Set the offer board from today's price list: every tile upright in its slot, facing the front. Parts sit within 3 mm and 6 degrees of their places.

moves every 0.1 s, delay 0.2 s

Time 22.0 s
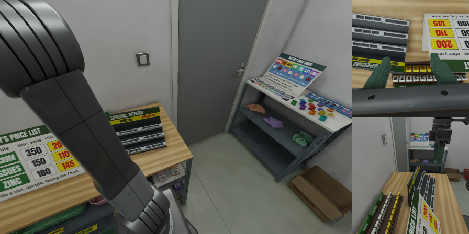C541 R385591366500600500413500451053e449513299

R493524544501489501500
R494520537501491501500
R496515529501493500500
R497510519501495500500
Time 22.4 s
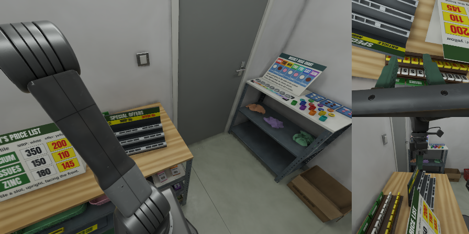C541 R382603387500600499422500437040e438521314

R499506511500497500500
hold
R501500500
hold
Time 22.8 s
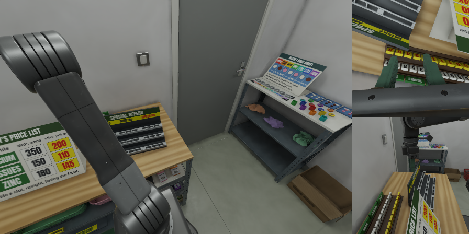C541 R381607394500600500427500432040e433526321

hold
hold
hold
R502498499
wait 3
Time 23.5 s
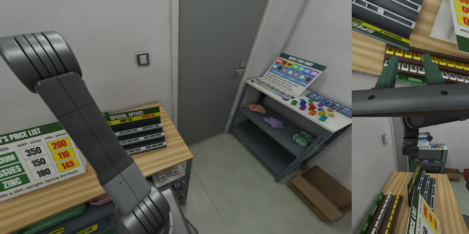C541 R381607394500600500427500432040e433525321

R501505504500496500500
R500511510500491500500
R499522521500484500500
R498531530501478501500
R497538536500473501500
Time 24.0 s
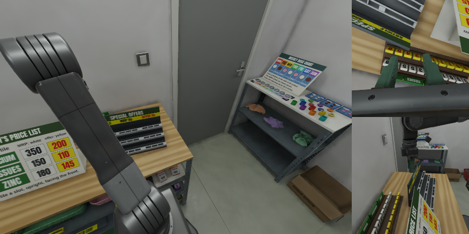C541 R381609397501600500431500427040e432527323

R497540538500470500500
R497542539501469500500
R497542539501469501500
R497542540501469501500
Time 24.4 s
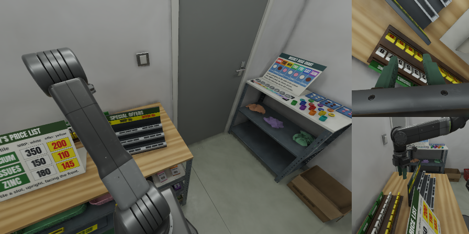C541 R379628414500600499471500404040e423542340

R497542539501470500500
R497542536500472500500
R497541532500475500500
R498537524501481501500
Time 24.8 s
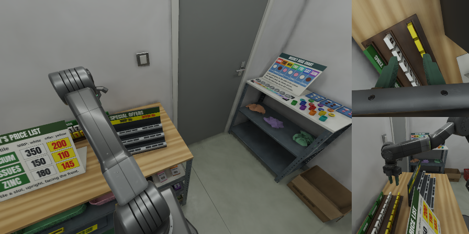C541 R378645430500600500512500401040e419557351

R498530515501487501500
R500520507
R501513502
R501505499501500500500
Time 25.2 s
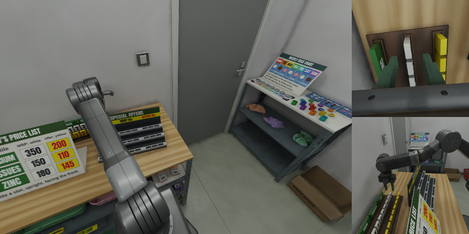C541 R377661440500600499541499409040e416575361

R501501499
hold
hold
R501507499
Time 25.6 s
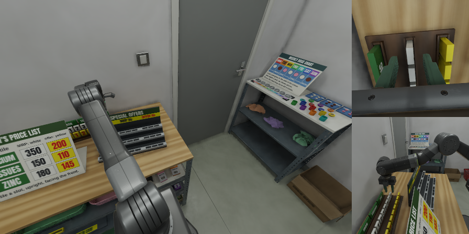C541 R377665441500600500542500409040e415577362

R501515499
R501522500
R501523500
R501521499
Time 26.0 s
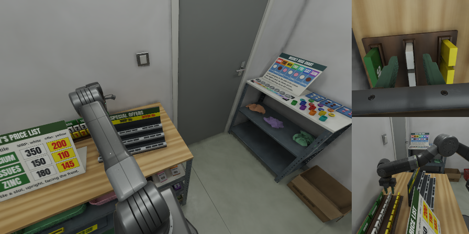C541 R377670441500600500542500409040e415579362

R501517499
R501512499
R501508499
R500503500
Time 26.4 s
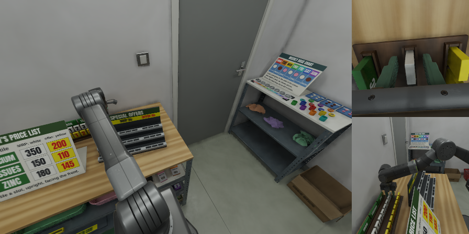C541 R377679441500600500542500409040e414584364

hold
R501499499
R501499499500500500477
hold
hold
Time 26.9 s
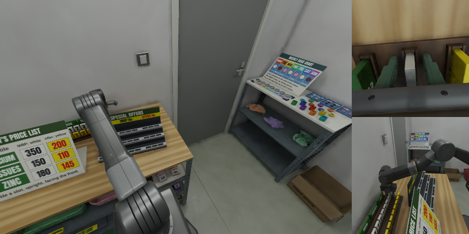C541 R377681441500600500542500409040e413585364

R501499499
hold
R504499500
R508499501
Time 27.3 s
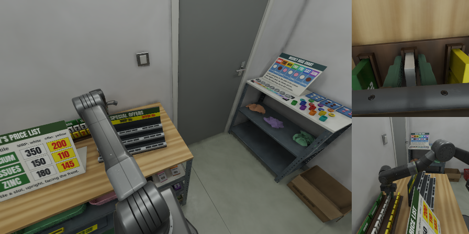C541 R377681441500600500542500409024e413585364

R516499503500500501490
R523499505500501500500
R531499507
R536499509500502500500
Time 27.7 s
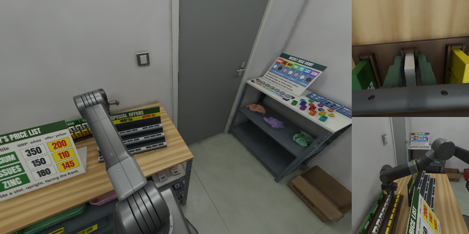C541 R381681442500600500541500409024e415584365

R541499510500502500500
R542499510500502500500
R542499510500503500500
R542499510
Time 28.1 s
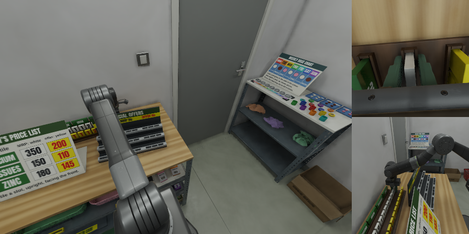C541 R396681446500600500539500408024e422579368

R542499510500502500500
R541499509500503500500
R541499510
R541499510500503500500
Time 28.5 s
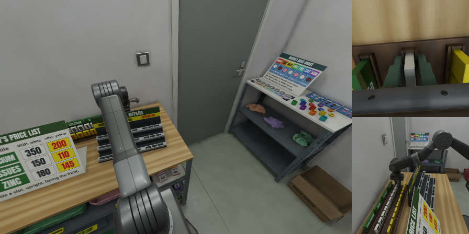C541 R414681450500600500537501407024e432576371

R541499510
R541499510500503500500
R541499509
R541499509500503500500
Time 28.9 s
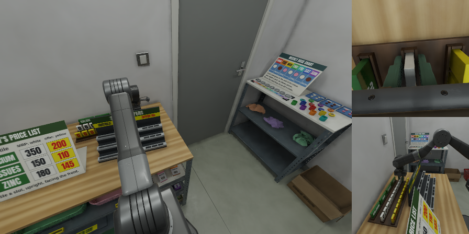C541 R432681455500600500534501406024e441574375

R541499510500503500500
R540499510500503500500
R538499509500503500500
R536499508
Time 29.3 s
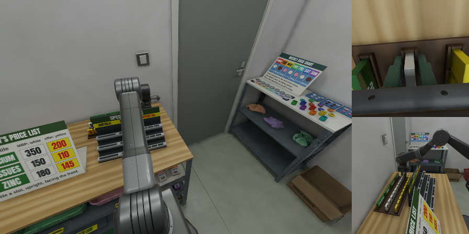C541 R450681459500600500531500405024e451575378

R530499507500502500500
R523499505500502500500
R515499503
R510499501
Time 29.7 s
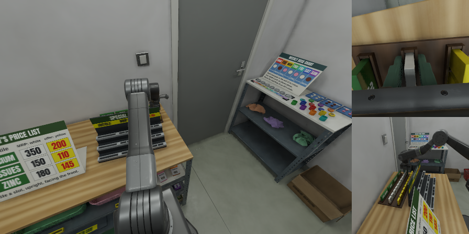C541 R465681462499600500528500404024e459577380

R505499500
R502499499500501499500
R500499499
hold
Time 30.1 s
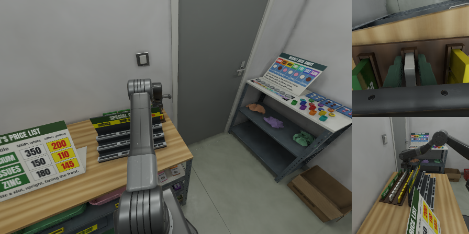C541 R468681463499600500528500404024e462578381

R500499499500501500515
R500499499500501500508
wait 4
R499498499
R499492499
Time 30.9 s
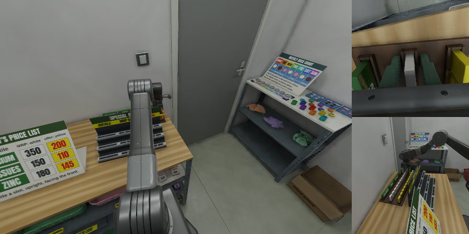C541 R468681463499600500527500404032e462578381

R499483499
R499468498
R497459498
R483463497
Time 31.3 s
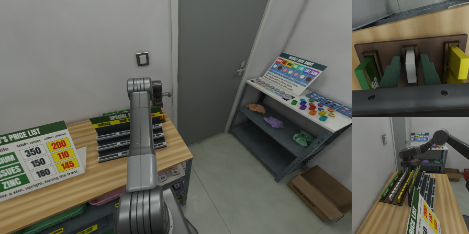C541 R468676463499600500527500404032e462576380

R465474496500500500494
R450486494501500501500
R442493493
R439497493501500501504
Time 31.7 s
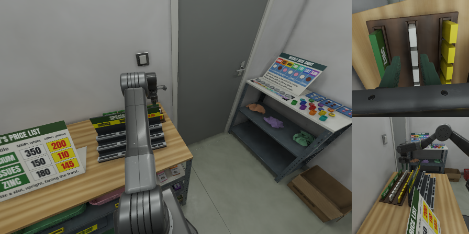C541 R458662463499600501527501404032e458569376

R439499493501500502500
R439499493501500502500
R439499493501500502500
R439499493501500502500
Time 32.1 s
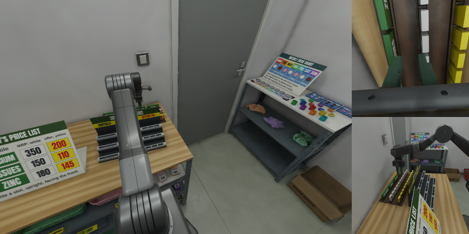C541 R431661460497600502527503404026e446569373

R440500493502500502500
R441500493
R445501493501500502500
R454503495
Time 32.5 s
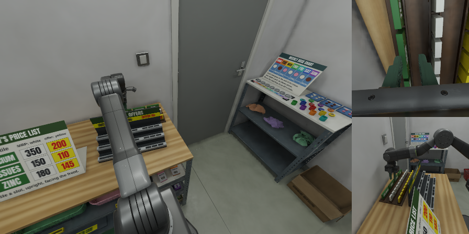C541 R404661458495600504527505404026e432574371

R465505496
R479507497501499501500
R491508498
R498504499
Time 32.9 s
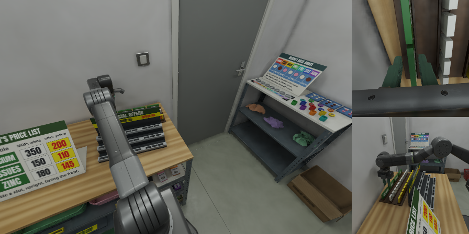C541 R385663457494600505527506404026e422583369

hold
hold
R501505498
R501511496
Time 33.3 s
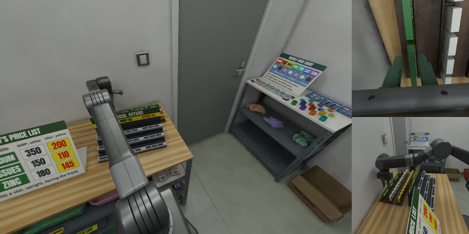C541 R384665457493600505527507404026e421585369

R501511497
R501507498500500500474
R501503499
hold
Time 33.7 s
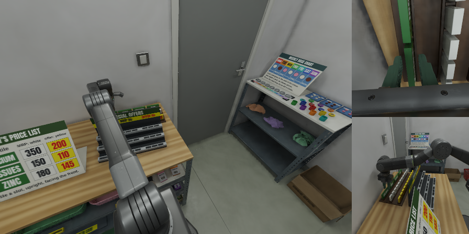C541 R384669456493600505527507404026e420586369

hold
R501498499
R501491499
R501480499
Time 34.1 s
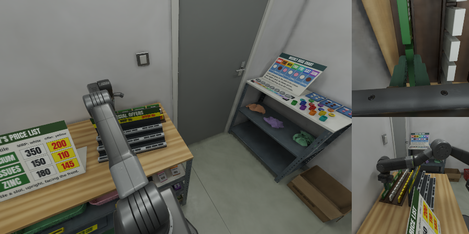C541 R384670456493600505527507404011e420586369

R501463499
R502448497
R504441491
R506439483499500500500
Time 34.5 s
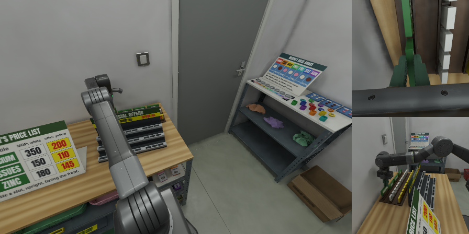C541 R384658456493600506527507404011e421582368

R508442473
R511447465499500500500
R514453457498500499500
R516460451
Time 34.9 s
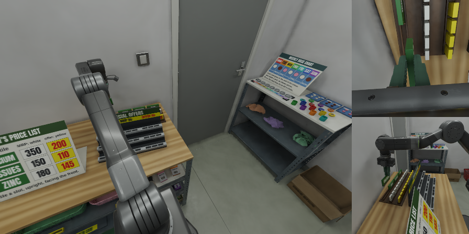C541 R387630445493600505527507404011e426557357

R518470446498500499500
R519477442497500499500
R520486440
R520496441497500500500
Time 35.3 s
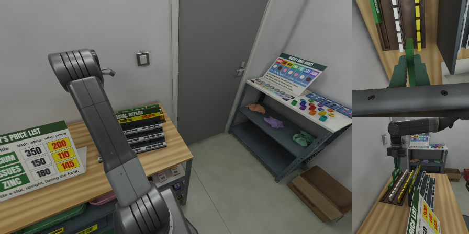C541 R393617425494600503527504404011e432539343

R517513447
R514531458498500499500
R509546471
R506553481
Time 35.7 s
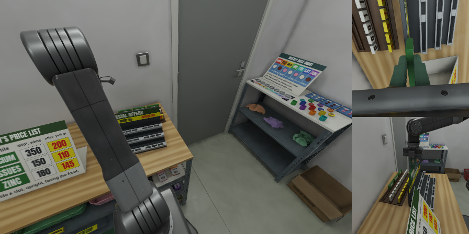C541 R400619402494600500527502404011e441524326

R504550490
R502540496
R501527498
R501515498
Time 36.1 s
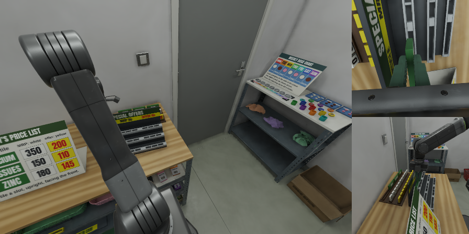C541 R402641394495600499527500404011e438526327

R501506499
hold
hold
R501499499
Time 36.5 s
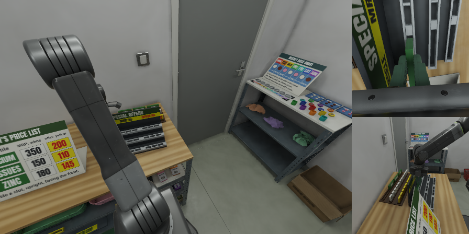C541 R402647394495600499527500404011e436529330

R501500499
R501502499
R501504499
R501504499501500500500
R501503499
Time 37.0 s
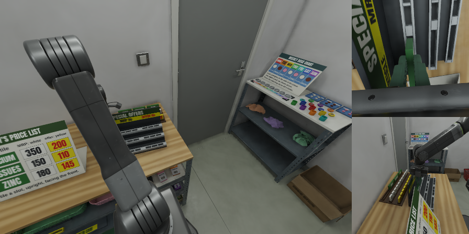C541 R402648394495600499527500404011e435529331

R500503499
R500504499
R501506499
R501507499
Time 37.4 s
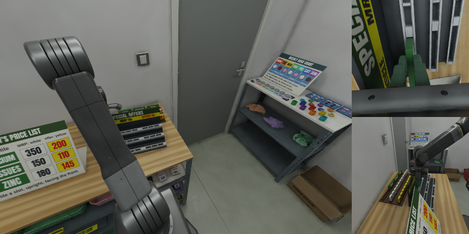C541 R402650394495600500527501404011e435530331

R501507499
R501505499
hold
R501500499
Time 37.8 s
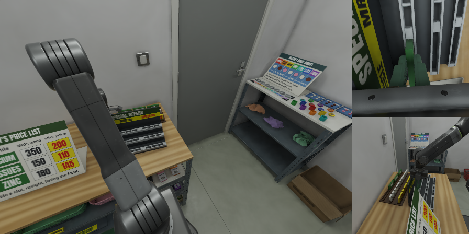C541 R402653394495600500527501404011e434531332

hold
hold
R501499499500500500515
hold
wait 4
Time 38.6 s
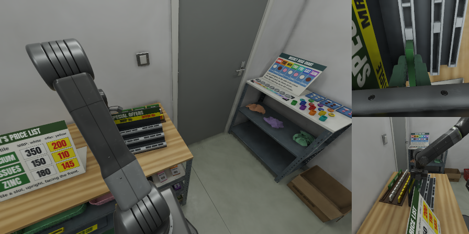C541 R402654394495600500527501404026e433531333

R501495499
R501487499
R501473501
R503457504
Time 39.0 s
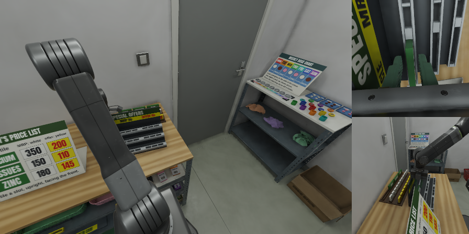C541 R402651394495600500527501404026e434530331

R506448511
R510446520
R515458531500500499500
R521476543
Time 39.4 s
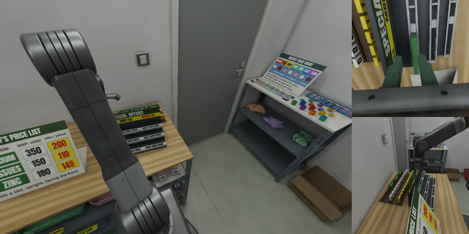C541 R404633398495600500527502404026e439525327

R524494552499500498500
R526505556
R526514555501500499500
R526522552501499499500
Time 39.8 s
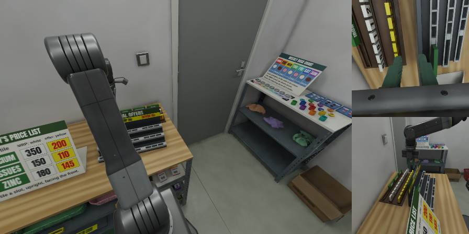C541 R413625418497600499527500404026e443529335

R523531548501499499500
R520539543501500498500
R517545536
R514550529
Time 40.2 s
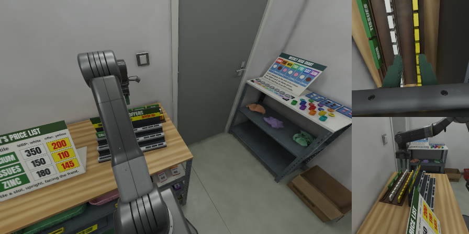C541 R424636440498600499528500404026e443543353

R510550520
R505544511
R502533504
R500520500
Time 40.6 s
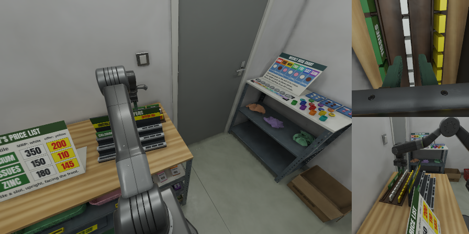C541 R430658451499600499528499404026e443559367

R500510499
R500504499
hold
hold
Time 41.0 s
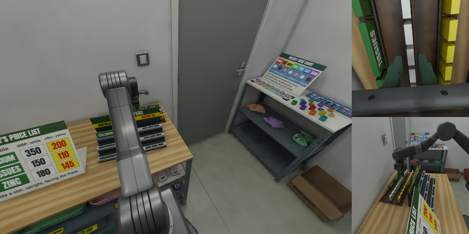C541 R430666452499600500528500404026e443565370

hold
hold
R499499498
hold
R499499499
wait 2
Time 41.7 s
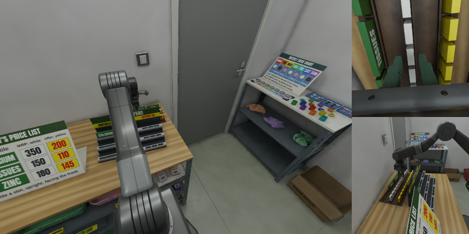C541 R430666452499600500528500404026e442565370

hold
R501504499
R501508498
R501509498
R500507499500500500474
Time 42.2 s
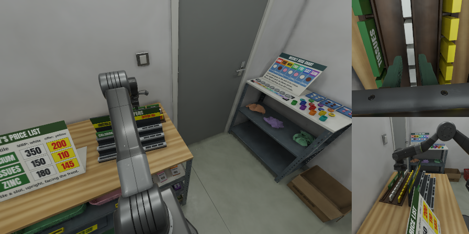C541 R430667452499600500528500404026e442566370

R500504499
hold
hold
hold
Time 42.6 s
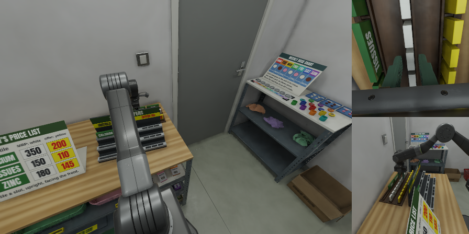C541 R430670452499600500528500404026e442567371

hold
R500498499
R500491499
R500482499
R500466499
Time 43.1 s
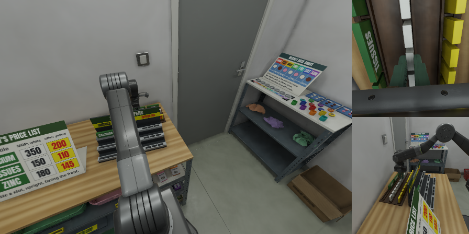C541 R430670452499600500528500404011e442567371

R500452498
R499444492
R498442485
R495444477
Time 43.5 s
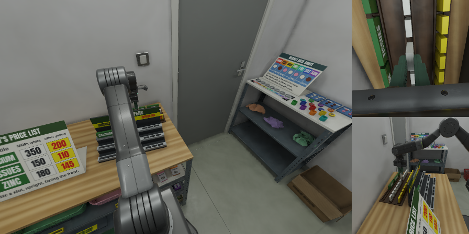C541 R430653452499600500528500404011e443560367

R493448469
R491454460
R490460454
R489468449
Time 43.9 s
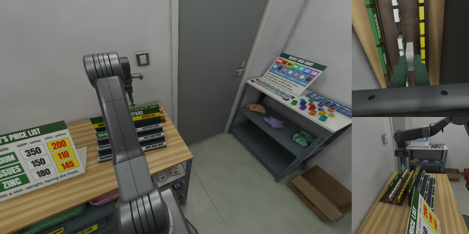C541 R427629441499600500528501404011e445545356

R488476445
R487485443499501499500
R488496445
R490516455
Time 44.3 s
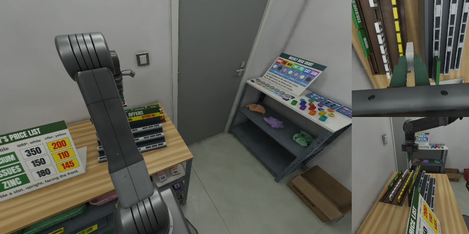C541 R422617418500600500527501404011e447528337

R493535466
R495548478
R497552486
R499546493
